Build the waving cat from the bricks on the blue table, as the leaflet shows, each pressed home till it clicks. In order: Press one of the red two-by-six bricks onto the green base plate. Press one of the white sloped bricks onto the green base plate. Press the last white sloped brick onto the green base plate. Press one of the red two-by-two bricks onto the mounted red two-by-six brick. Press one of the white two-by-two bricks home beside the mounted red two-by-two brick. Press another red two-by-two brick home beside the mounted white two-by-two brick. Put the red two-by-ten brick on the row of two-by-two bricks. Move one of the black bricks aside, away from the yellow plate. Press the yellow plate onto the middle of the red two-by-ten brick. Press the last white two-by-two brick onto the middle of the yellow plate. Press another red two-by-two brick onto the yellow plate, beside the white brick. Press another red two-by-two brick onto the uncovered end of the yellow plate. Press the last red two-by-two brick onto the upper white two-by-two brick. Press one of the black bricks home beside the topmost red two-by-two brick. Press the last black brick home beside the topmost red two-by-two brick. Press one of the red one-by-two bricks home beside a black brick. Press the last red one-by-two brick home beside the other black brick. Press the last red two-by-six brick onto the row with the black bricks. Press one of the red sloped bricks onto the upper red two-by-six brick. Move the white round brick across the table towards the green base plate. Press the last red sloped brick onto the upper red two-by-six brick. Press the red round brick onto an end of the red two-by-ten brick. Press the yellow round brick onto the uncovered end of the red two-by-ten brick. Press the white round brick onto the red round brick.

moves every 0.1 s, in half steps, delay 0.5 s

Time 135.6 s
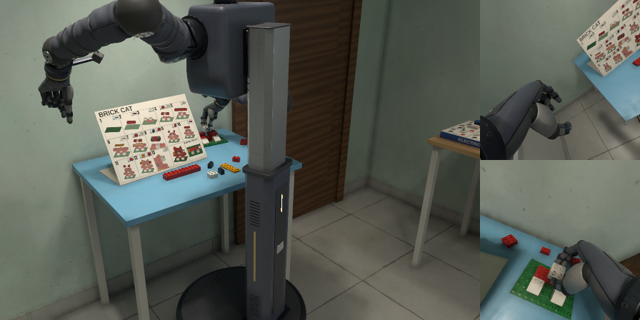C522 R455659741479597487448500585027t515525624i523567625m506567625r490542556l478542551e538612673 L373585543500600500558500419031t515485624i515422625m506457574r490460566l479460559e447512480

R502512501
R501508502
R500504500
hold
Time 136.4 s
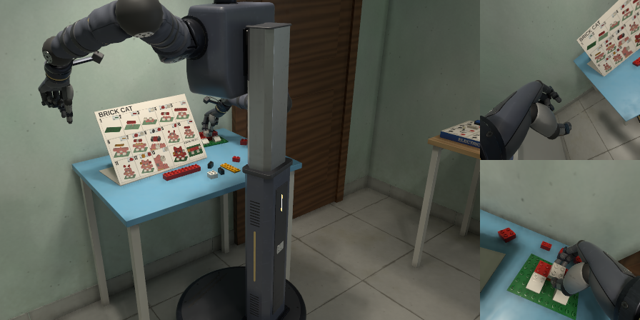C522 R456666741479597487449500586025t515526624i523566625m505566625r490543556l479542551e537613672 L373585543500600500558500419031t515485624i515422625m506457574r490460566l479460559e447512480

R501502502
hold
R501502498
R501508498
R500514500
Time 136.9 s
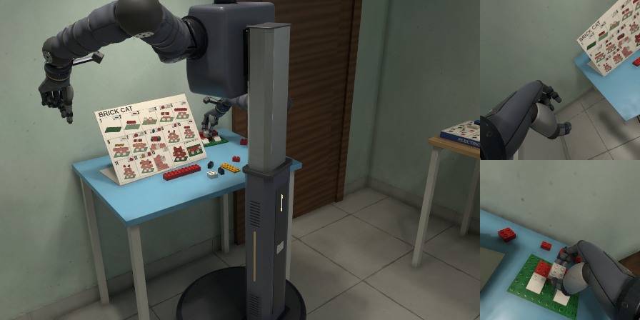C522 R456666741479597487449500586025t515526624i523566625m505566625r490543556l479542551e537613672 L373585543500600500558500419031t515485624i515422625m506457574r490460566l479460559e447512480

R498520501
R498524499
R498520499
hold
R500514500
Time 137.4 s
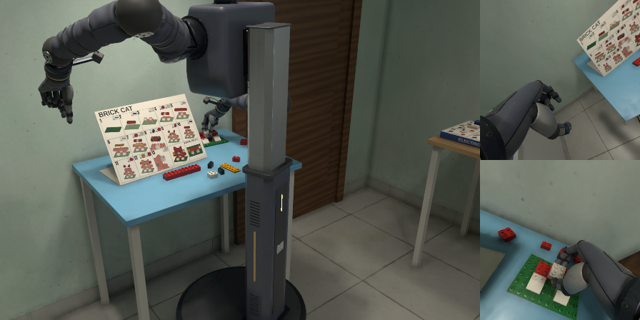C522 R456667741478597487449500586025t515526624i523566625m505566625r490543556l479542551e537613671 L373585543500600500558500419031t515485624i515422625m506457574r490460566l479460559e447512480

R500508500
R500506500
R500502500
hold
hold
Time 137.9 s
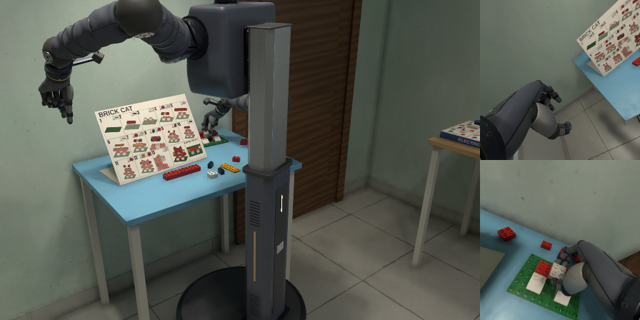C522 R456668741478597488449499586025t515525624i523565625m505566624r490543556l479542551e536613672 L373585543500600500558500419031t515485624i515422625m506457574r490460566l479460559e447512480

R500502500t503529490i498486496m500487495
R500500500t501510498i499495499m500495499
Rt500499500i500501500m500501500
Rt500498500i500502500m500502500
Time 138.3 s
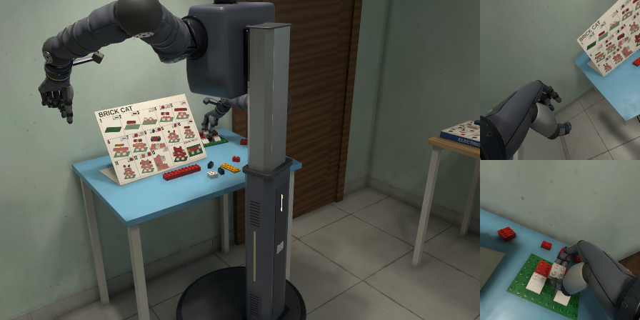C522 R456667741479597487449500586025t514526624i523566625m505566625r490543556l479542551e537613672 L373585543500600500558500419031t515485624i515422625m506457574r490460566l479460559e447512480

R500500500t500497500i500503500m500503500
R502494499t500497500i500504500m500504500
R504472499500504500500t500489499i500511500m500511500r500498503l500500503
R510452499500508500500t501492500i500509500m501509500r500497504l500499503
R535460492500520500500r500498506l501498506
R562480484500530500500t500499500l500499504e518508432
R577494480500534500500t500501500r500500503e517506420
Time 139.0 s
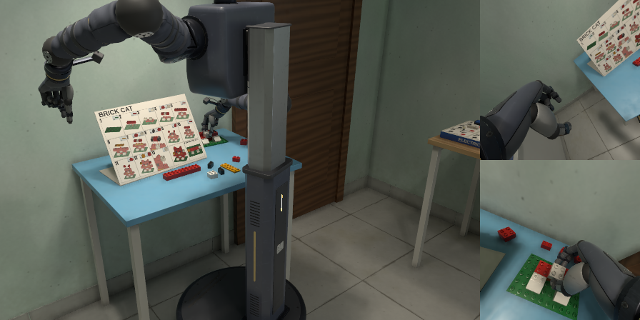C522 R456667741479597487449500586031t514523624i523568625m505569625r490543556l479542551e537613672 L373585543500600500558500419031t515485624i515422625m506457574r490460566l479460559e447512480

R580500481500536500500r500500502l500500502e529496433
R578506482500536500500r500500502e542486451
R576508482500536500500r500500502e549480461
R574508483500536500500r500500502l500500501e546478464
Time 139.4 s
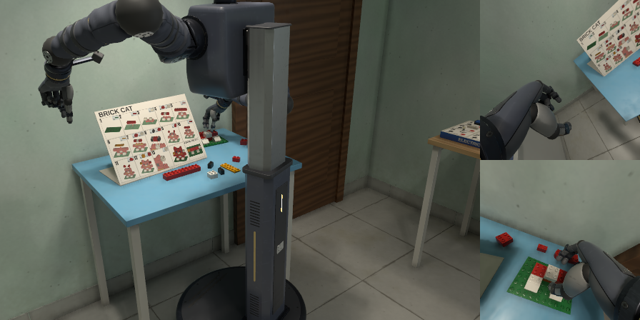C522 R459660740478597489455500589050t515514624i523578625m506579625r490540560l479540554e539613668 L373585543500600500558500419031t515485624i515422625m506457574r490460566l479460559e447512480

R574508483499536498500e543476467
R574510483499534498500l500499501e539476468
R570516482500532500500e536478473
R551524488500524500500e529482485
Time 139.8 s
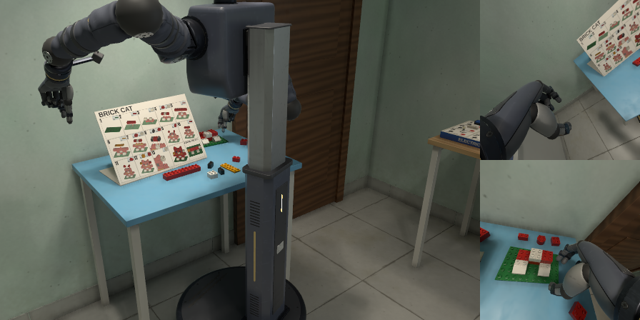C522 R476659736475597495481500598049t515515624i523578625m506579625r490540564l479540558e546612654 L373586543500600500558500419031t515485624i515422625m506457574r490460566l479460559e447512480

R531530493500514500500e518486499
R516520498500506500500e509492502
Re502498501
hold
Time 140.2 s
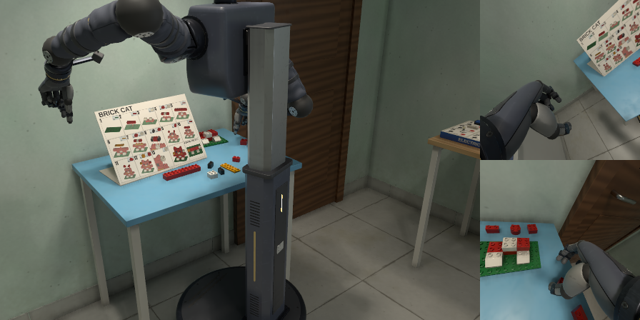C522 R493661733476597502507500600049t515515624i523578625m506579625r490540566l478540559e555607646 L373585543500600500558500419031t515485624i515422625m506457574r490460566l479460559e447512480

hold
R498512501t500505500i501495500m500495500
R496524501500502500500
R496530501t500505500m500495500
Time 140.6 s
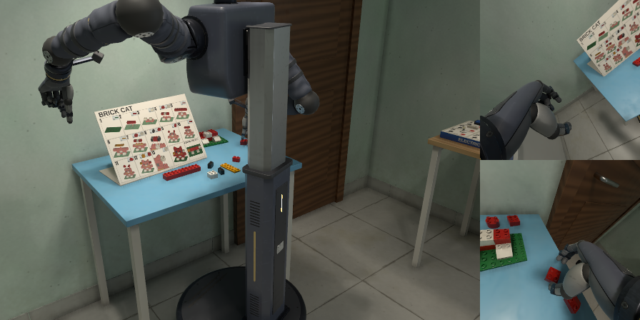C522 R501666731476597505520500598049t515515624i523578625m506579625r490540566l478539559e560604644 L373585543500600500558500419031t515485624i515422625m506457574r490460566l479460559e447512480

R499528502t500504500i500495500m500495500e499502511
R501522502t500504500i500495500m500495500e506498513
R502514499t500504500i500495500m500495500
Rt500504500i500495500m500495500
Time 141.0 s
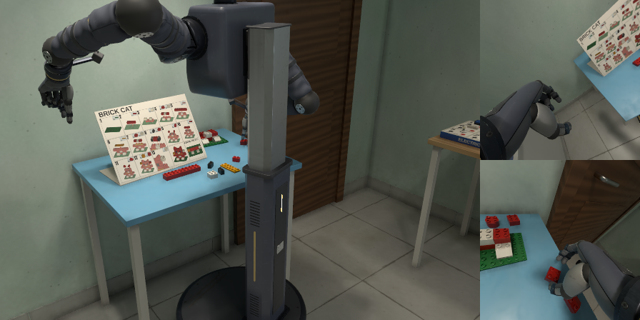C522 R501667731476597505520500598047t515516624i523578625m506578625r490540566l478539559e559604644 L373585543500600500558500419031t515485624i515422625m506457574r490460566l479460559e447512480

Rt500504500i500495500m500495500
R500500500t500499500i500495500m500499500
R500496500t500504499i499499499m500499499
R498470501500498500500t501509498i499498499m500498499r500500498l501500498
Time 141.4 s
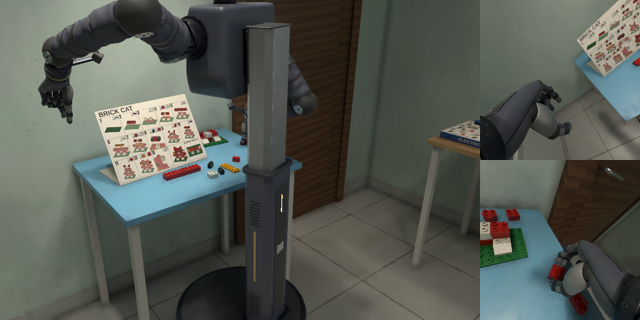C522 R500673731476597505521500598035t515521624i524571625m506571625r490540566l478539559e558605645 L373585543500600500558500419031t515485624i515422625m506457574r490460566l479460559e447512480

R492444502500494500500t501514497i499497499m500496498r500500497
R466442506500480500500m500495498l501501497
R436454508500468500500i499494499m500494498r500500497
R419468509500464500500r500500497l501500498e505494576
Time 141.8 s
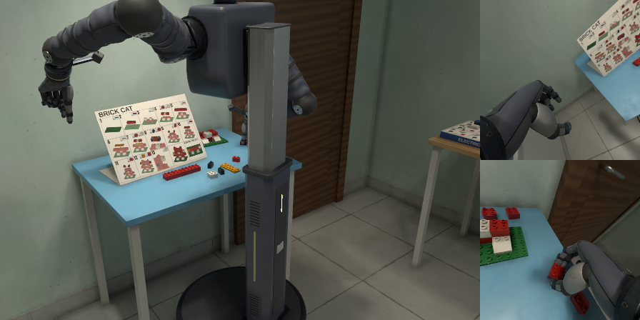C522 R500674731476597505521500598029t515523625i524566626m506567626r490540566l478539559e558605645 L373585543500600500558500419031t515485624i515422625m506457574r490460566l479460559e447512480

R413476510500462500500l500500498
R412482511500462500500r500500497l500500498
R412484511498462501500
R411486509498464501500r500501497l500501498
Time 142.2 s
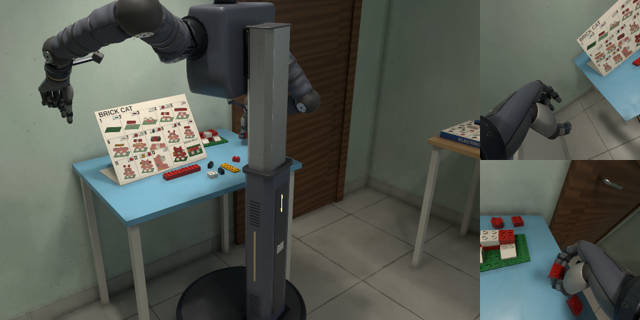C522 R497664731475597504514500599028t515525624i524568625m506567625r490540563l479539557e561603648 L373585543500600500558500419031t515485624i515422625m506457574r490460566l479460559e447512480

R412488511500464500500
R412494511500462500500
R415498510501464502500r499501498l500501498
R433510507501474502500
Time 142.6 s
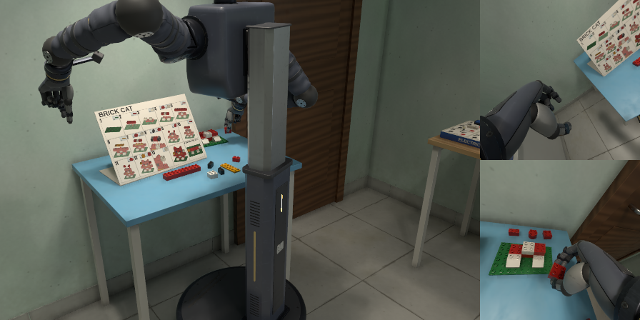C522 R478659733476597497486500599027t515525624i524567626m507567625r491540560l479540555e560603665 L373585543500600500558500419031t515485624i515422625m506457574r490460566l479460559e447512480

R455518504500486500500
R480514502500494500500r500502499
R494504500
hold
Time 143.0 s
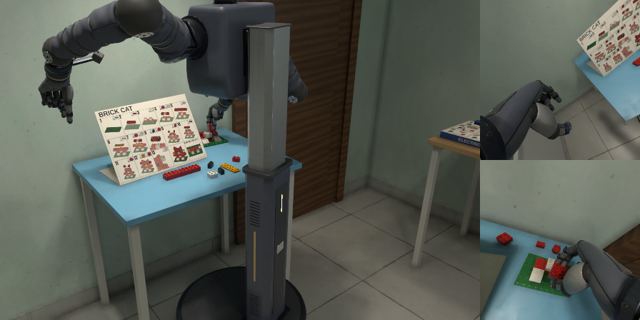C522 R457657735478597489456500590027t515525624i524567626m507567625r491541558l479541553e550602686 L373585543500600500558500419031t515485624i515422625m506457574r490460566l479460559e447512480

hold
R500510500t501514497i499492498m499493498r500500501
R498520501t502526492i499487496m499487496l500500501
R500524500t503536486i498482494m499482493
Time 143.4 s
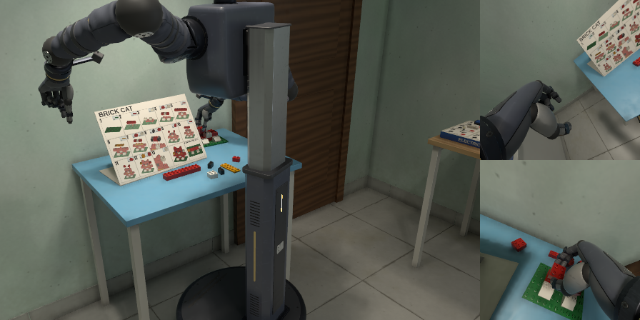C522 R448659736480597487447500585027t515525624i524567626m507567625r490542556l478542551e545603689 L373585543500600500558500419031t515485624i515422625m506457574r490460566l479460559e447512480

R502524499t503536485
R502520501t504537485i497481494m499482492
R503514503i497481493m499481492r500500499l500500499
R502510501
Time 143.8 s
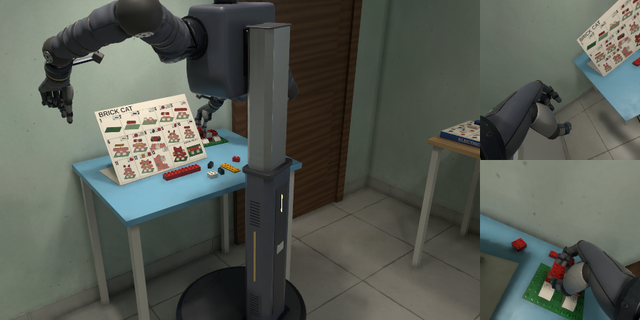C522 R448660736479597487447500585027t515525624i523567625m506567625r490543556l478542551e545603688 L373585543500600500558500419031t515485624i515422625m506457574r490460566l479460559e447512480

R502508499
hold
hold
R500510500
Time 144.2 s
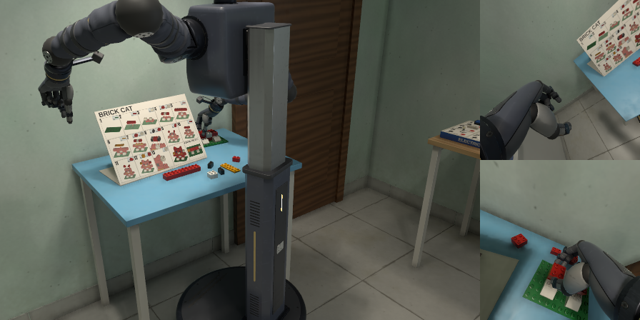C522 R449665736479597487447500585025t515526624i524566625m506566625r490543557l478542552e543604687 L373585543500600500558500419031t515485624i515422625m506457574r490460566l479460559e447512480

R500516500
R499520498
R498524499
R499522498
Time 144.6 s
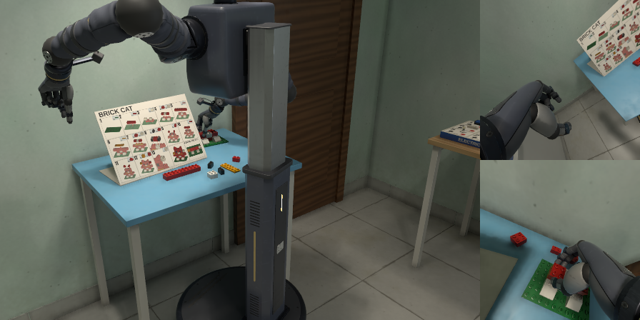C522 R449666736479597487447500585025t515526624i523566625m505566625r490543556l478542551e543604687 L373585543500600500558500419031t515485624i515422625m506457574r490460566l479460559e447512480

R499520498
R500514500498500499500
R502508499
R502506499
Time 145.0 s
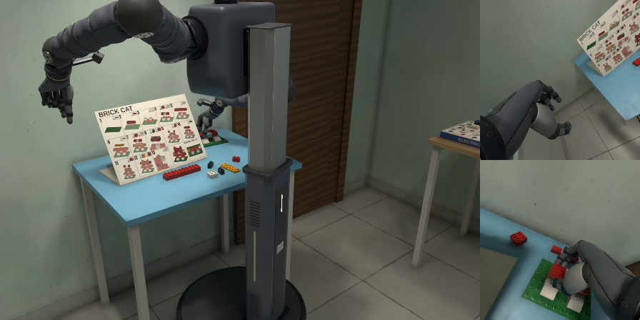C522 R449668736479597488447499585025t515525624i523566625m505565625r490543556l478542551e543605687 L373585543500600500558500419031t515485624i515422625m506457574r490460566l479460559e447512480

R502502499
hold
hold
R500502500t503529490i499486496m500486495
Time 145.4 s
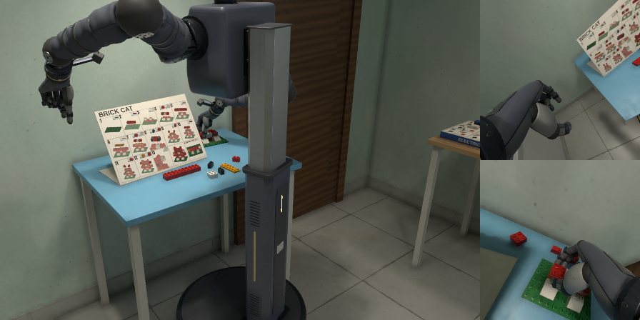C522 R449668736479597487447499585025t515525624i523566625m505565625r490543556l478542551e543605687 L373586543500600500558500419031t515485624i515422625m506457574r490460566l479460559e447512480

Rt501510498i500495499m500495499
R500500500t500499500i500501500m500501500
Rt500498500i499502500m500502500
Rt500497500i499503500m500503500
R499494498t500497500i500504500m500504500
R504468493t500489500i500511500m500511500r500498504l501499504
R510442483t500492500i501509500r500499504l500499503
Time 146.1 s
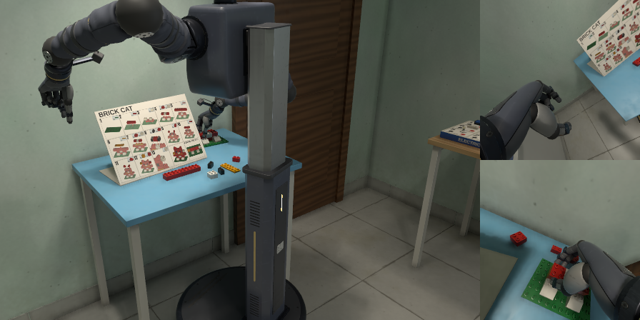C522 R449667737479597487447500585027t515524624i524566625m506566626r490543556l478542551e543605687 L373585543500600500558500419031t515485624i515422625m506457574r490460566l479460559e447512480

R525438455501498498500t500495500r500498507l501498506e546480493
R540446428505496495500m501502500l500499503
R547458412506496492500r500500504l500500503
R547472403505496490500t500501500r500500502l500500502
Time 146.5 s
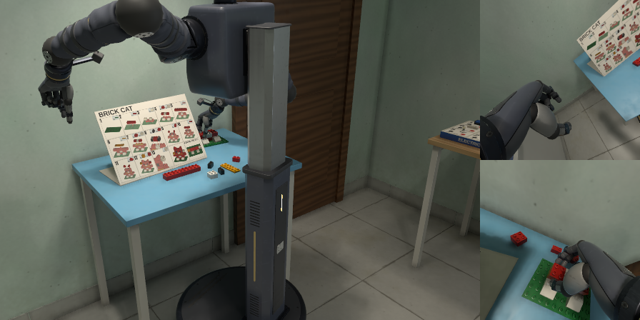C522 R449666736479597487447500585035t515521625i523571625m506570626r490543556l478542551e543605687 L373585543500600500558500419031t515485624i515422625m506457574r490460566l479460559e447512480

R542488399507494488500r500500502
R535500396507494488500
R522512394508492485500r500500502l501500501e516508433
R508522391510492485500e501516431
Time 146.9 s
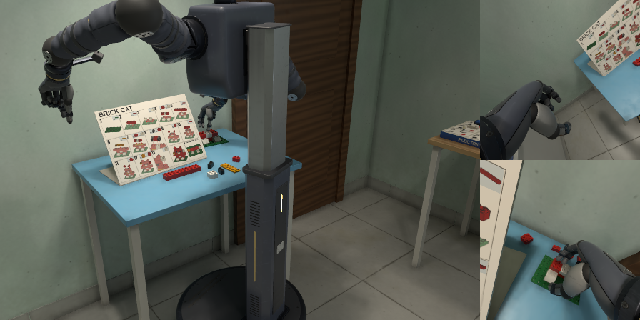C522 R455654725482598489446499584050t515514625i524578625m506579626r490541563l478539557e552601684 L373585544500600500558500419031t515485624i515422625m506457574r490460566l479460559e447512480

R494528393509494487500
R480530395505496490500l500500501
R467530399505496495500
R455526403501498498500e457524431
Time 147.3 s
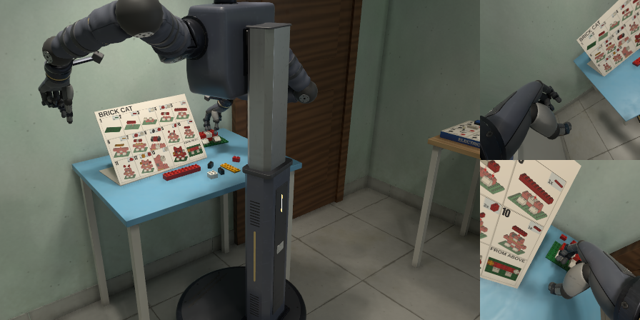C522 R464652703491599494442500582049t515515625i524578625m506579626r490541565l478539558e562600671 L373585543500600500558500419031t515485624i515422625m506457574r490460566l479460559e447512480

R448524407e450526456
R441522409e445530491
R437518412e435532514
R438516420e429530522
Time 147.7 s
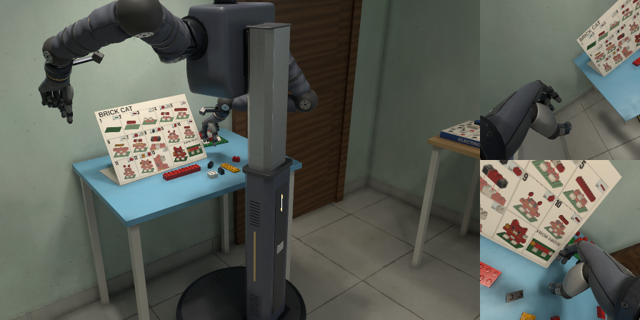C522 R462658680500600500439500579049t515515625i524578625m507579626r490541566l479539559e559604654 L373585543500600500558500419031t515485624i515422625m506457574r490460566l479460559e447512480

R449516438e438524518
R462516455e454516501
R481510476
R495504491
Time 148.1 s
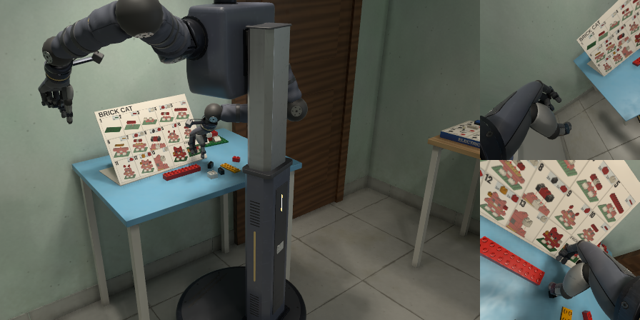C522 R450662659500600500439500579049t515515625i524578625m507579626r490541566l479539560e549610645 L373585543500600500558500419031t515485624i515422625m506457574r490460566l479460559e447512480

hold
hold
hold
hold
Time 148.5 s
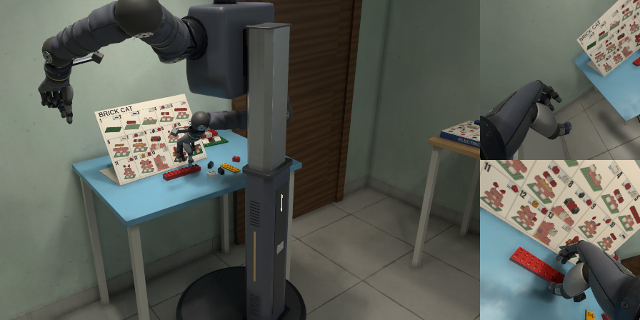C522 R440666647500600500439500579049t515515625i524578625m507579626r490541566l479539560e535616647 L373586543500600500558500419031t515485624i515422625m506457574r490460566l479460559e447512480

R499512502t500505500i500495500m500495500
R497524505
R497530505t500505500i500495500m500495500
R498528501t500505500i500495500m500495500
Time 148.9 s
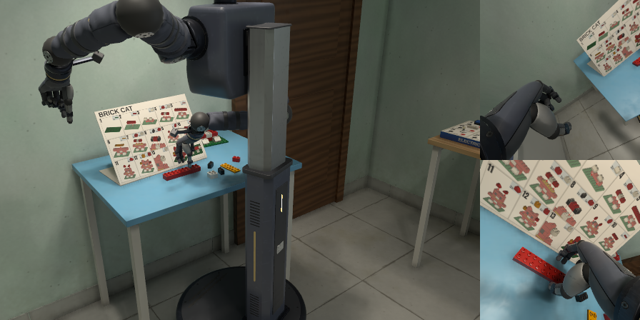C522 R440666646500600500439500579049t515515625i524578625m507579626r490541566l479539560e535616646 L373585543500600500558500419031t515485624i515422625m506457574r490460566l479460559e447512480

R500520500t500504500i500495500m500495500
R500514500t500505500i500495500m500494500
Rt500505500i500495500m500494500
Rt500505500i500495500m500494500
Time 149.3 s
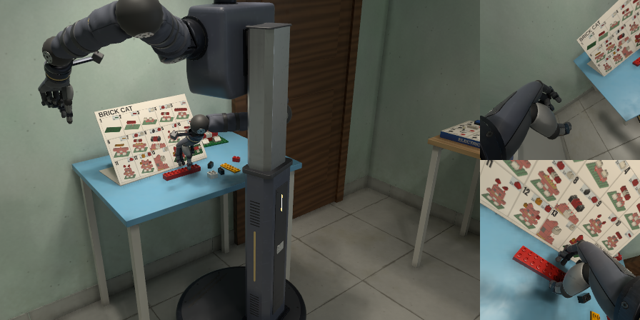C522 R440669647500600500438500579041t515519625i524574625m506575626r490541566l479539560e534616647 L373585543500600500558500419031t515485624i515422625m506457574r490460566l479460559e447512480

Rt500502500i500499500m500499500
R502496499t501513497i499495499m500495498r500500498l500500499
R505472505t502525492i499490497m499490495r500500497l500500497e506498515
R514446513t503531488i498486495m499486493l501500497e516496527
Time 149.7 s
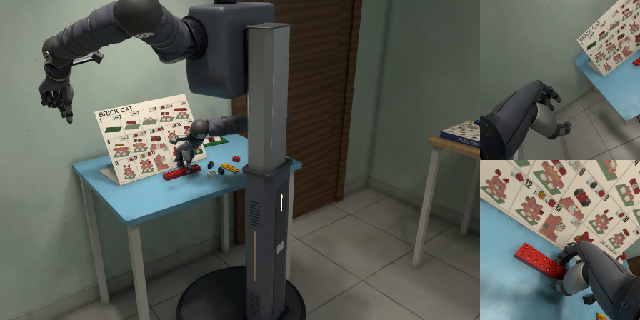C522 R440674647500600500438500579030t515523625i524569625m506569626r490541566l479539560e534616647 L373585543500600500558500419031t515485624i515422625m506457574r490460566l479460559e447512480

R542448536t503529489r500500497e542488538
R570466561500502500500t503530489i498484495m499484494r500500497l501501498e570476549
R580476575500504500500l500500498e581466558
R581480579r500500497l500500498e580458560
R577482580500502500500t502530489l500500498e576450563
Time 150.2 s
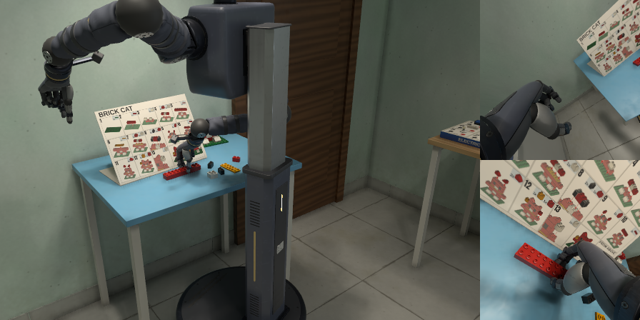C522 R440671647500600500439500579027t515525625i524567626m507567626r490541565l478539559e534616648 L373585543500600500558500419031t515485624i515422625m506457574r490460566l479460559e447512480

R574484583500504500500r499500497l500501498e571442567
R568484586e564436571
R563484590500504500500r500501497l500501498e556430573
R557484596e544426575
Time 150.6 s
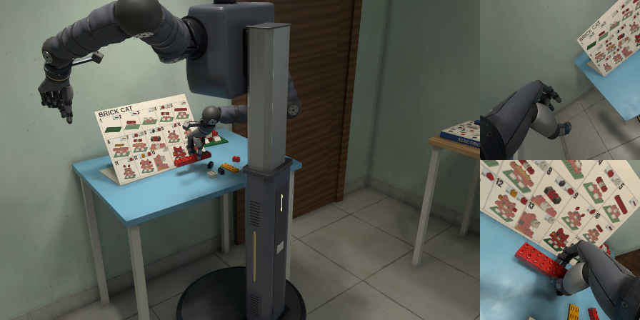C522 R453662659500600500440500580026t515526624i524567625m506567625r490541561l479540555e547611658 L373585543500600500558500419031t515485624i515422625m506457574r490460566l479460559e447512480

R548486601502504499500e534426574
R530486606502504499500r499501499l500501499
R514488608
R493490608500504500500
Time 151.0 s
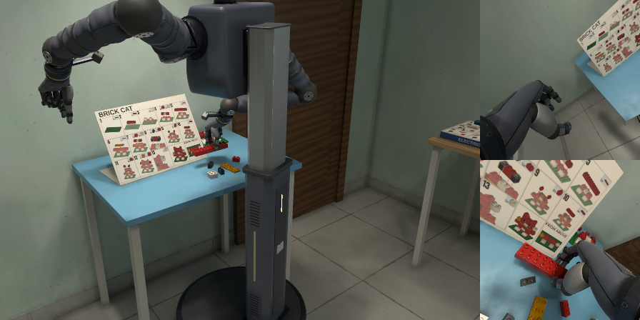C522 R469659677500600499441500581026t515526624i524567625m506567625r490541558l479541553e563599673 L373586543500600500558500419031t515485624i515422625m506457574r490460566l479460559e447512480

R476490607
R459494603502504499500e460496551
R447498598502504499500e448514542
R439502592500504500500
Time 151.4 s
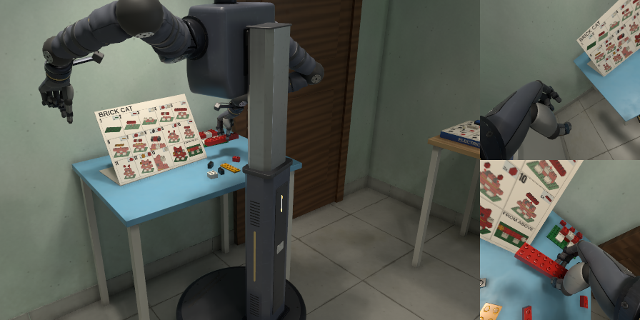C522 R479655699500600500443500582026t515526624i524567625m506567625r490542556l478541551e570583689 L373585543500600500558500419031t515485624i515422625m506457574r490460566l479460559e447512480

R436506583500504500500
R445512563
R460518543
R479514521
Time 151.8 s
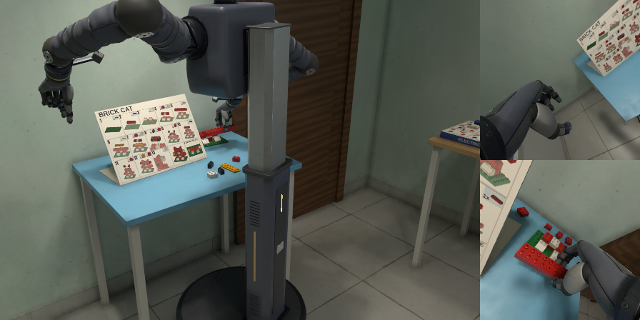C522 R475654722500600500446500584026t515526624i524567625m506567625r490542556l478542551e565578701 L373585543500600500558500419031t515485624i515422625m506457574r490460566l479460559e447512480

hold
R502500499
hold
hold
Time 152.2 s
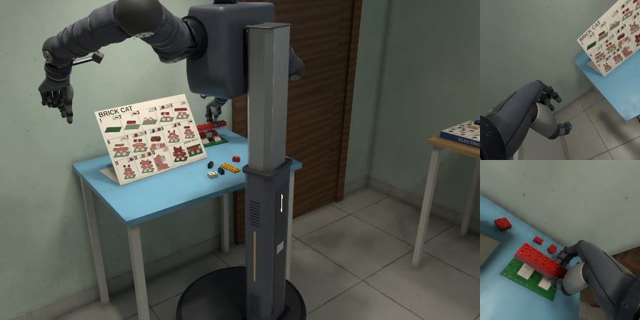C522 R462655740500600500448500585026t515526624i524567625m506567625r490542556l478542551e552585706 L373585543500600500558500419031t515485624i515422625m506457574r490460566l479460559e447512480

hold
R501504502t503535486i498481494m500481492r500501500
R499510502500498500500t504537485
R498514501i497480493
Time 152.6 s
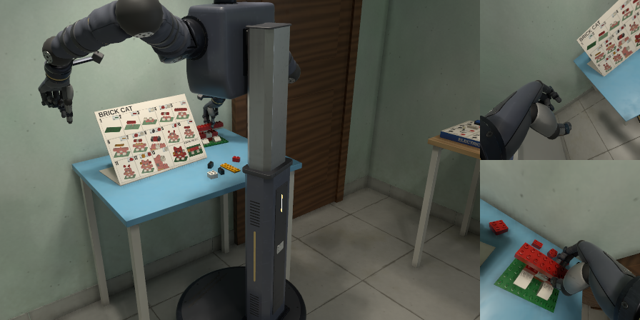C522 R459657742500600500448500585026t515526624i524567625m506567625r490542556l478542551e549587706 L373585543500600500558500419031t515485624i515422625m506457574r490460566l479460559e447512480

R500514500t504537484i497481493
R500512500t504538484
R499510498
R500508500
R500506500
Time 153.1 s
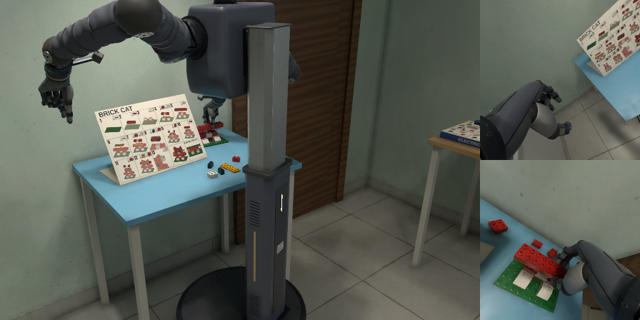C522 R459658743500600500447500585025t515526624i524566625m507567625r490543556l478542551e549588706 L373585543500600500558500419031t515485624i515422625m506457574r490460566l479460559e447512480

R500504500
hold
Rt506538484m498480491
hold
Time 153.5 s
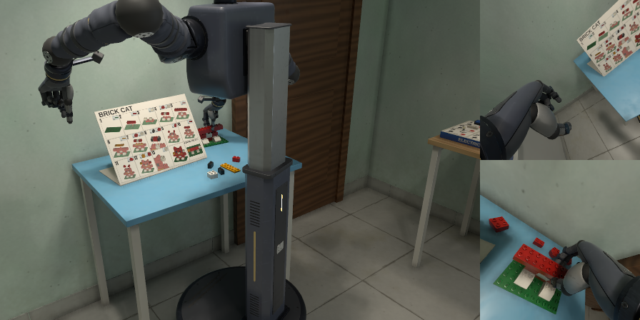C522 R459661743500600500447500585025t514526624i525566625m508567625r490543556l478542551e548589705 L373585543500600500558500419031t515485624i515422625m506457574r490460566l479460559e447512480

hold
R502502499500506500500
R502502499500510500500
R500502500500510500500
Rt507538484
R501502502
R502502501500502500500
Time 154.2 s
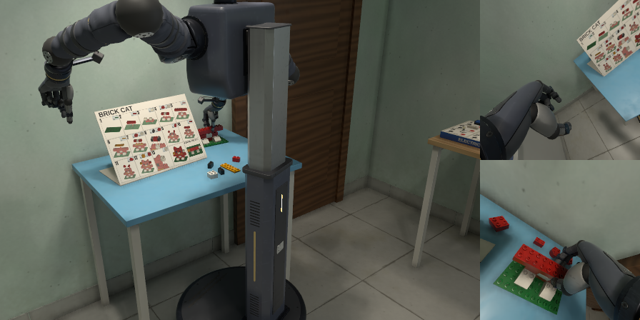C522 R459661743500600500447500585025t514526624i525566625m508567625r490543556l478542551e548589705 L373585543500600500558500419031t515485624i515422625m506457574r490460566l479460559e447512480

R502502499
R499502498
hold
R500504500
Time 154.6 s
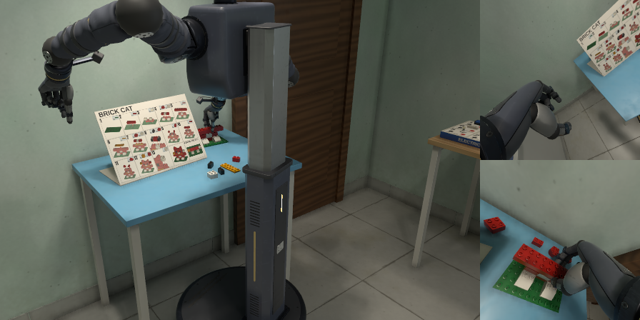C522 R459662743500600500452500588025t514526624i525566625m508567625r490543556l478542551e547591703 L373585543500600500558500419031t515485624i515422625m506457574r490460566l479460559e447512480

R500510500
R500516500
R500524500
R500530500t508538484m498481492
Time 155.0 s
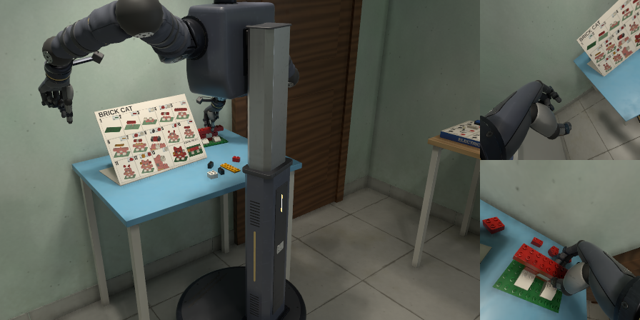C522 R459662743500600500453500588025t515526624i525566625m508566625r490543556l478542551e547591703 L373585543500600500558500419031t515485624i515422625m506457574r490460566l479460559e447512480

R500528500
Rt505539483i497483494
hold
hold
R502516499t503521495i499491498m499491497
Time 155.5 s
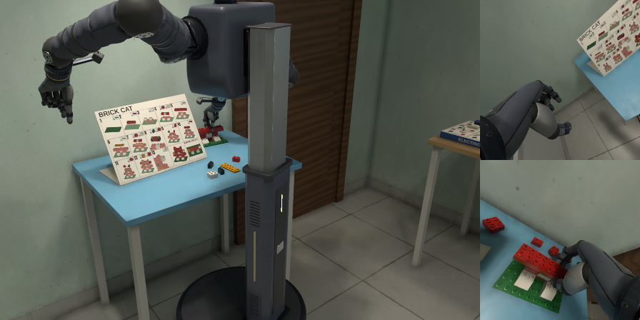C522 R459662743499600501453499588025t515526624i525565625m508566625r490543556l478542551e547592703 L373585543500600500558500419031t515485624i515422625m506457574r490460566l479460559e447512480

R502506499t501500500i501500500m500499500
R500504500t500498500i500501500m500501500
R500502500t500498500i500502500m500502500
Rt500497500i500504500m500504500
R499498496t501494500i500508500m500507500r500499502l500499501
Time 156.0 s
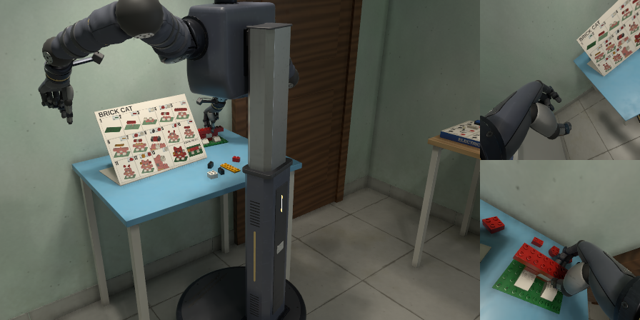C522 R459663743499600501453499588025t514525624i524565625m507566625r490543556l478542551e547592703 L373586543500600500558500419031t515485624i515422625m506457574r490460566l479460559e447512480

R485496490t501495500r500498504l501498505
R470496484t501498500i499504500m499504500r500499503l500499503
R466496483t500501500r500499506l501499505
R473496485l501499504e480510502
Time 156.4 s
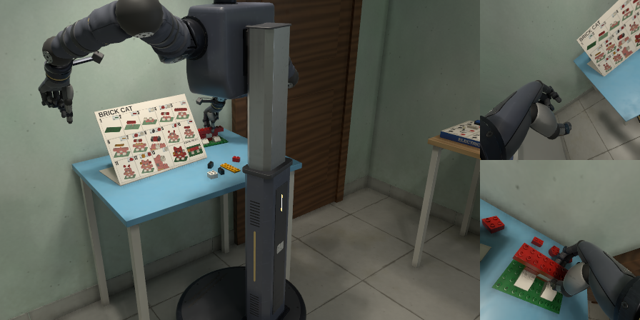C522 R459663743500600500453500588030t514522624i525567625m507567625r490543556l478542551e547592703 L373585544500600500559500419031t515485624i515422625m506457574r490460566l479460559e447512480

R485496490r500499505
Rt500501500r500500502l500499502
R500500500r500500502
Rl500500501
